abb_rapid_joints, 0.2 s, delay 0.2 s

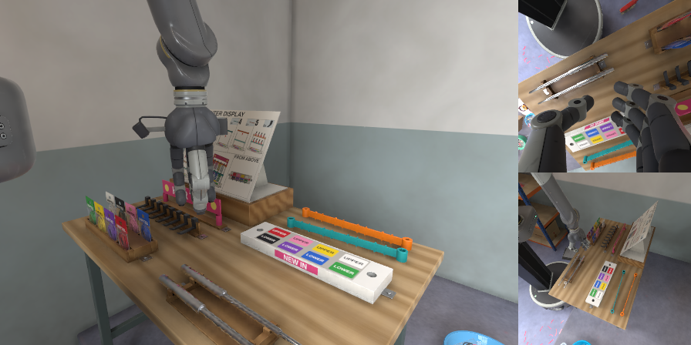R joints 4 30 -9 130 7 24 -64, 451 -80 185, 0 0 -100, 83 56 0, 31, tips 0 -31 176, 30 24 178, 0 24 178, -30 24 178. Torso joints 869. Base. Camera -41 -343 375, 93 26 -25, 26 -96 -1
MoveAbsJ [3.7,29.6,-8.8,130.3,7.0,24.0,-63.7], vmax, fine, tool0;
g_MoveTo 31.4;
Set_thumb [0.0,-30.9,175.9];
Set_index [30.3,23.8,178.1];
Set_middle [0.0,23.8,178.1];
Set_ring [-30.3,23.8,178.1];
Set_torso [868.9];
Set_base [0.0,0.0,0.0];

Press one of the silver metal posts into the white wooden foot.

MoveAbsJ [6.4,31.1,-9.7,131.9,12.0,20.8,-59.3], vmax, fine, tool0;
g_MoveTo 12.2;
Set_thumb [0.0,-14.0,171.7];
Set_index [30.3,15.2,176.1];
Set_middle [0.0,15.3,176.1];
Set_ring [-30.3,15.3,176.1];
